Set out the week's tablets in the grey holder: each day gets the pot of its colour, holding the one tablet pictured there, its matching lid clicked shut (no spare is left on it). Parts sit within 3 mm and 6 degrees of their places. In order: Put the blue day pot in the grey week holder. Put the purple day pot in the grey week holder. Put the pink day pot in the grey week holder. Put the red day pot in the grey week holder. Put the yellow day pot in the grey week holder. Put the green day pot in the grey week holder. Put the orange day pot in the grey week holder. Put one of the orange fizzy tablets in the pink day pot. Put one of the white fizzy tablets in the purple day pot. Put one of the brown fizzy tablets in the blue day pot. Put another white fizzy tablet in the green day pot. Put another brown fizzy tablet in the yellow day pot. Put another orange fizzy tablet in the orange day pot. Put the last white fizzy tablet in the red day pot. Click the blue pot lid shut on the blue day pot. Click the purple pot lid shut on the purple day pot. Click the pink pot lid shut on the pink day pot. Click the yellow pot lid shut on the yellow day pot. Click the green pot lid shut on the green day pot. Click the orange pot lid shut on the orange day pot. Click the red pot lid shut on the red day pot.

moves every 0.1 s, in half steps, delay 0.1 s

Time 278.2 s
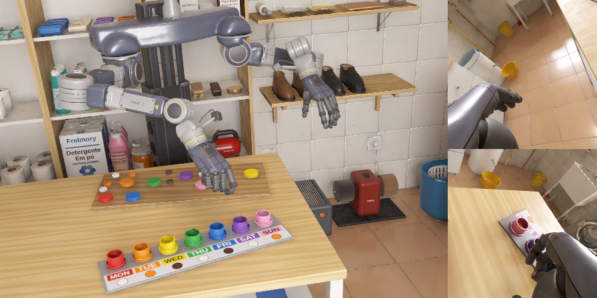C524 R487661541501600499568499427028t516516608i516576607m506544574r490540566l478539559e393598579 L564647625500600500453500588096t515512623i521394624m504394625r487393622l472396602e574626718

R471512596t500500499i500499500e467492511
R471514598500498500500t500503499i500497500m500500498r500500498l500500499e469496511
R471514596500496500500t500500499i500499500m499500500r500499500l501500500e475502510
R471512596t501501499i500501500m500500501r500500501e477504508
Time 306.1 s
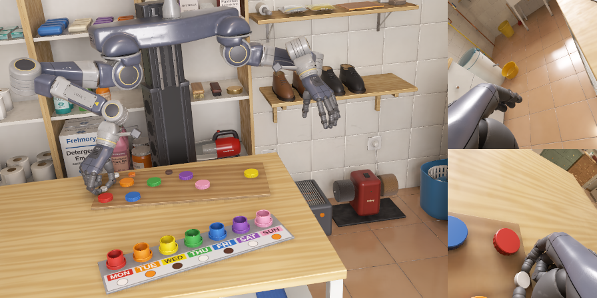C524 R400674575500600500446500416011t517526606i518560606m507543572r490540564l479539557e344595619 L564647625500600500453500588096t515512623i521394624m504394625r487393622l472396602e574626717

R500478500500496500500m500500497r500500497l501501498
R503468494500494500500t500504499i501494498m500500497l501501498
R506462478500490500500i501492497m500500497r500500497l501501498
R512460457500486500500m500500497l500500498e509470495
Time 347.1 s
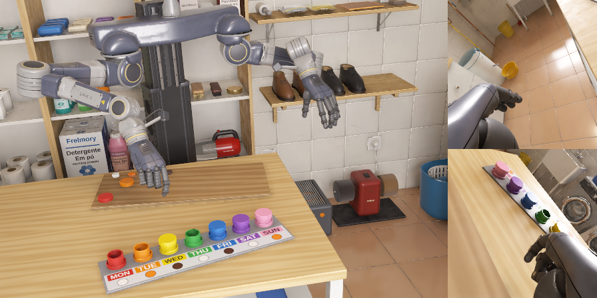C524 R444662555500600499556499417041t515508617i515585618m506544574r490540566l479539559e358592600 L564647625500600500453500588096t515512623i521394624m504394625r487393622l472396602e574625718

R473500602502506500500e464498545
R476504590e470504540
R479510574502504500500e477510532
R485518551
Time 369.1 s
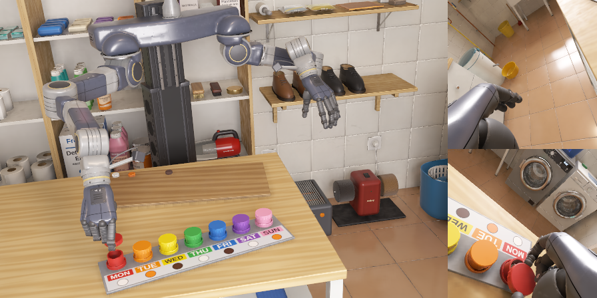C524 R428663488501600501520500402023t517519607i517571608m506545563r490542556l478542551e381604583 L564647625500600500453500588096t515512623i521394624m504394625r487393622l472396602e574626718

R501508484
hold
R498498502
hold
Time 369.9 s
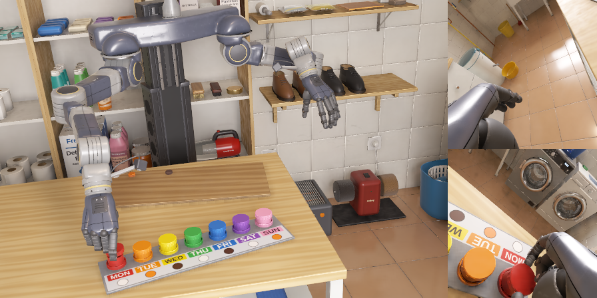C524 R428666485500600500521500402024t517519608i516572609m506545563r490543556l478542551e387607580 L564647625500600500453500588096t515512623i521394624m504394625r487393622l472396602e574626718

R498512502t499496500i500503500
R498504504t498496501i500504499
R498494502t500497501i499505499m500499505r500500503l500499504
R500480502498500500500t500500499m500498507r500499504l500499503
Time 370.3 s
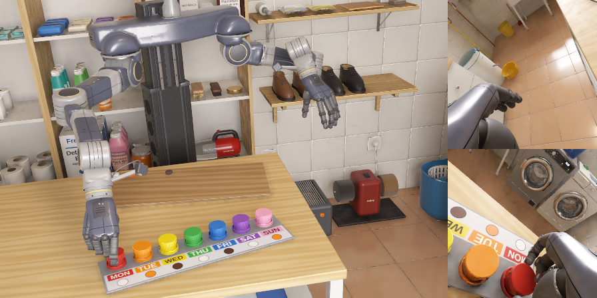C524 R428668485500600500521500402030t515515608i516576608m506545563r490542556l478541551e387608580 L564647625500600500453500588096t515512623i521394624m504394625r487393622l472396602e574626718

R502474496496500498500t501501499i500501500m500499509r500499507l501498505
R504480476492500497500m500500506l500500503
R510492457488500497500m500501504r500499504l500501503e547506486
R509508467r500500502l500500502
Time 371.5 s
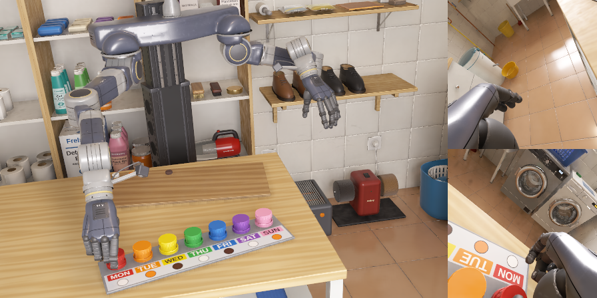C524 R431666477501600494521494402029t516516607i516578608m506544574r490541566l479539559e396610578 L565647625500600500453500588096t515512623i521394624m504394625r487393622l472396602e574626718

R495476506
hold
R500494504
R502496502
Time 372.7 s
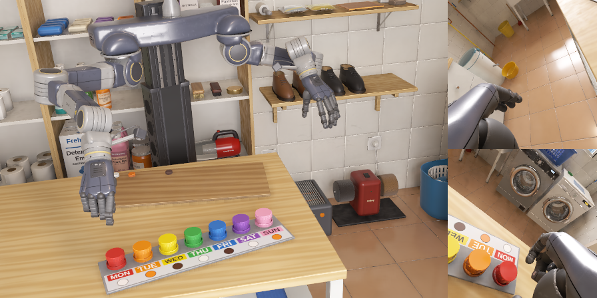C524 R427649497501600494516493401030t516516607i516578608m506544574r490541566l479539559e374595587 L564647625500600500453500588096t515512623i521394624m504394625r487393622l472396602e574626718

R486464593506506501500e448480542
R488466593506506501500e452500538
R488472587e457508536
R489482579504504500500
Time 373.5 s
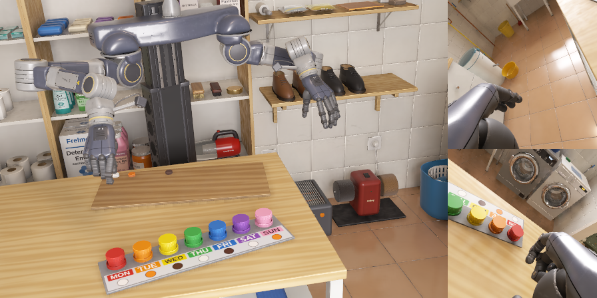C524 R423641528500600500509500400030t516516607i516578608m506544574r490541566l479539559e356590602 L564647625500600500453500588096t515512623i521394624m504394625r487393622l472396602e574626718

hold
R500498502
hold
hold
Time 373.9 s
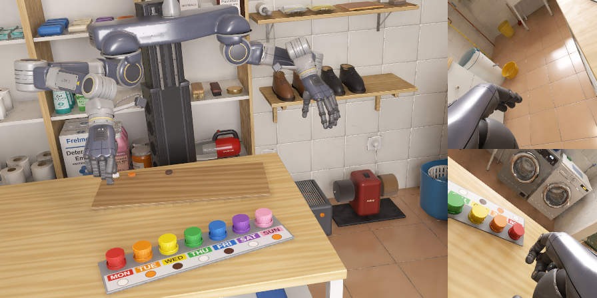C524 R422642529500600500509500400030t516516607i516578608m506544574r490541566l479539559e356590602 L564647625500600500453500588096t515512623i521394624m504394625r487393622l472396602e574626718

hold
hold
hold
hold
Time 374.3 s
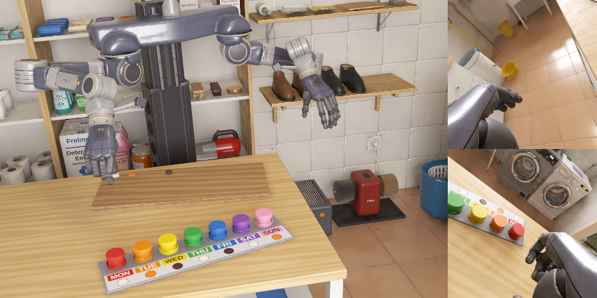C524 R422642529500600500509500400030t516516607i516578608m506544574r490541566l479539559e356590602 L564647625500600500453500588096t515512623i521394624m504394625r487393622l472396602e574626718

done
